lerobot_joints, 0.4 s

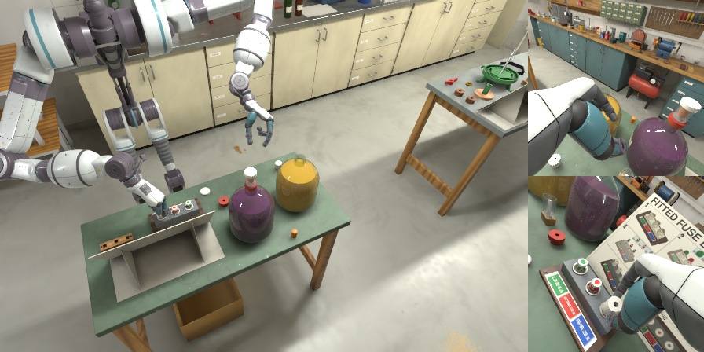R joints 42 40 -61 118 24 -67 39, 542 -34 100, -1 0 -100, 88 48 -1, 14, tips 21 33 153, 23 81 155, 9 55 79. L joints 0 103 -23 135 5 -48 160, 540 422 305, 53 -41 -74, -62 -78 -1, 23, tips 21 -27 154, 22 -88 155, 8 -54 93. Torso joints 549. Base. Camera 1442 -16 1185, -60 31 -74, 45 89 1
{"right_j1.pos": 42.4, "right_j2.pos": 39.7, "right_j3.pos": -60.6, "right_j4.pos": 118.1, "right_j5.pos": 24.4, "right_j6.pos": -66.9, "right_j7.pos": 38.7, "right_grip.pos": 12, "right_thumb_x.pos": 21.3, "right_thumb_y.pos": 33.4, "right_thumb_z.pos": 153.0, "right_index_x.pos": 23.1, "right_index_y.pos": 81.4, "right_index_z.pos": 154.6, "right_middle_x.pos": 8.7, "right_middle_y.pos": 54.8, "right_middle_z.pos": 78.8, "left_j1.pos": 0.3, "left_j2.pos": 102.6, "left_j3.pos": -23.3, "left_j4.pos": 134.8, "left_j5.pos": 4.6, "left_j6.pos": -47.6, "left_j7.pos": 160.1, "left_grip.pos": 20, "left_thumb_x.pos": 21.1, "left_thumb_y.pos": -27.4, "left_thumb_z.pos": 153.5, "left_index_x.pos": 22.3, "left_index_y.pos": -88.1, "left_index_z.pos": 155.0, "left_middle_x.pos": 8.1, "left_middle_y.pos": -54.4, "left_middle_z.pos": 92.9, "t1.pos": 549.0, "forward.pos": 0.0, "left.pos": 0.0, "turn_left.pos": 0.0}

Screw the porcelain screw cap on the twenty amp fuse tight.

{"right_j1.pos": 33.9, "right_j2.pos": 24.0, "right_j3.pos": -54.6, "right_j4.pos": 116.6, "right_j5.pos": -4.5, "right_j6.pos": -102.0, "right_j7.pos": 75.6, "right_grip.pos": 0, "right_thumb_x.pos": 23.4, "right_thumb_y.pos": 48.9, "right_thumb_z.pos": 149.1, "right_index_x.pos": 25.3, "right_index_y.pos": 66.4, "right_index_z.pos": 150.5, "right_middle_x.pos": 8.7, "right_middle_y.pos": 54.8, "right_middle_z.pos": 78.7, "left_j1.pos": 0.1, "left_j2.pos": 102.4, "left_j3.pos": -23.1, "left_j4.pos": 134.7, "left_j5.pos": 4.8, "left_j6.pos": -47.7, "left_j7.pos": 159.8, "left_grip.pos": 20, "left_thumb_x.pos": 21.0, "left_thumb_y.pos": -27.6, "left_thumb_z.pos": 153.5, "left_index_x.pos": 22.3, "left_index_y.pos": -88.4, "left_index_z.pos": 155.0, "left_middle_x.pos": 8.0, "left_middle_y.pos": -54.5, "left_middle_z.pos": 93.1, "t1.pos": 549.4, "forward.pos": 0.1, "left.pos": -0.2, "turn_left.pos": 0.0}
